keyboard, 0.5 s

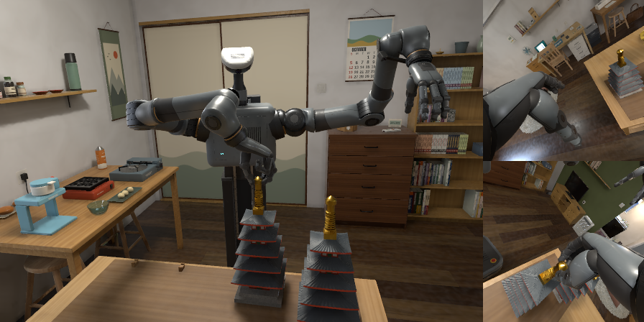R 31 305 866, 0 100 0, 96 0 29, 16, tips 17 33 123, 25 66 124, 6 64 124, -14 43 57. L 480 136 892, 0 100 0, 2 0 100, 96, tips 17 13 122, 29 -106 123, 6 -107 125, -18 -107 121. Base. Camera 681, -1 28 96, 100 4 0

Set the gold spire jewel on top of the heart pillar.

R> d2 w1 e40 j1 x15
